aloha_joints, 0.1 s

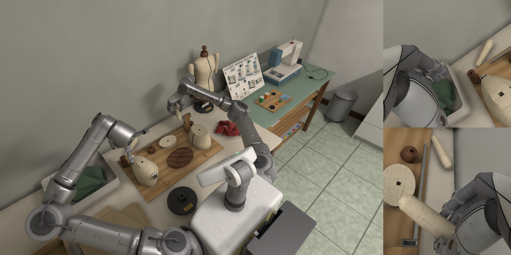R joints 74 54 -46 74 91 -81 -33, 773 -303 183, 5 -18 -98, 45 88 -14, 27, tips 15 30 134, 26 72 137, 7 74 137, -11 43 72. L joints 92 63 -45 110 -100 102 -117, 542 151 337, 0 0 -100, -100 0 0, 104, tips 9 10 133, 25 -112 135, 6 -113 135, -11 -113 131. Torso joints 607. Base. Camera -129 322 1063, 56 -46 -69, -66 -75 -3
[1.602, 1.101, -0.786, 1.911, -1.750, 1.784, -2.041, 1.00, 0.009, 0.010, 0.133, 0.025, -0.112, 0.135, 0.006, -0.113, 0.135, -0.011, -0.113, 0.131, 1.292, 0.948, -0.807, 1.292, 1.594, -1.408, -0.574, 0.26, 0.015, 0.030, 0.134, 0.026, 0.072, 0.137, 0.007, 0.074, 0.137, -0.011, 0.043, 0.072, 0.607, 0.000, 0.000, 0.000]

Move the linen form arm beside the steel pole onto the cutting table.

[1.602, 1.101, -0.786, 1.912, -1.751, 1.784, -2.041, 1.00, 0.009, 0.010, 0.133, 0.025, -0.112, 0.135, 0.006, -0.113, 0.135, -0.011, -0.113, 0.131, 1.257, 1.062, -0.747, 1.471, 1.653, -1.444, -0.568, 0.11, 0.019, 0.048, 0.129, 0.024, 0.063, 0.134, 0.006, 0.067, 0.135, -0.011, 0.043, 0.071, 0.607, 0.000, 0.000, 0.000]
